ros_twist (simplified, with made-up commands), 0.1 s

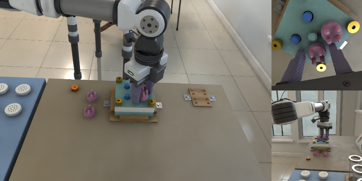R 600 380 71, -1 0 -100, -91 40 1, 44. Base. Camera 1017 473 489, -70 -19 -69, -34 94 8

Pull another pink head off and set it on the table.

twist: {linear: {x: 0.000, y: 0.000, z: 0.000}, angular: {x: 0.00, y: 0.00, z: 0.00}}
gripper: {position: 0.004}
cmd_vel: {linear: {x: 0.000, y: 0.000}, angular: {z: 0.00}}
